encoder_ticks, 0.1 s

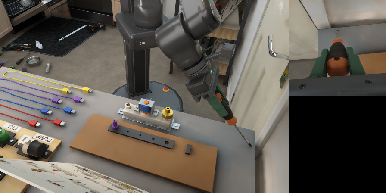R joints 10 55 60 45 52 96, 745 -44 128, 41 49 -77, 76 -65 0, 31. Torso joints 470. Camera 1055 -367 527, -70 24 -67, 33 94 0
2163,2671,2733,2557,2639,3137,31,470

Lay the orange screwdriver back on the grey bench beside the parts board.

2166,2676,2736,2547,2640,3133,28,470
